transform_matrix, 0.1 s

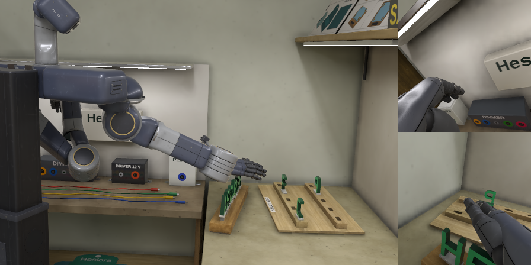R 664 -348 957, 58 6 -82, 47 -84 27, 30, tips 56 104 74, 27 144 96, 4 154 102, -18 145 97, -40 123 85. L 387 228 1182, 34 20 -92, -53 -77 -36, 96, tips 15 12 123, 21 -106 124, 4 -106 125, -13 -107 122, -28 -104 102. Base. Camera -951 -915 1462, 89 41 -19, 42 -91 3
right matrix: 0.672 0.466 0.576 0.664 0.533 -0.844 0.062 -0.348 0.515 0.265 -0.815 0.957; gripper: 0.030; thumb: 0.056 0.104 0.074; index: 0.027 0.144 0.096; middle: 0.004 0.154 0.102; ring: -0.018 0.145 0.097; little: -0.040 0.123 0.085
left matrix: 0.780 -0.526 0.338 0.387 -0.606 -0.771 0.197 0.228 0.157 -0.358 -0.920 1.182; gripper: 0.096; thumb: 0.015 0.012 0.123; index: 0.021 -0.106 0.124; middle: 0.004 -0.106 0.125; ring: -0.013 -0.107 0.122; little: -0.028 -0.104 0.102
base: 0.000 0.000 0.000

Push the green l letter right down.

right matrix: 0.679 0.456 0.576 0.655 0.523 -0.850 0.055 -0.350 0.515 0.264 -0.816 0.956; gripper: 0.029; thumb: 0.056 0.103 0.075; index: 0.027 0.143 0.097; middle: 0.004 0.153 0.102; little: -0.040 0.122 0.085
left matrix: 0.780 -0.527 0.337 0.387 -0.605 -0.771 0.198 0.228 0.156 -0.358 -0.920 1.182
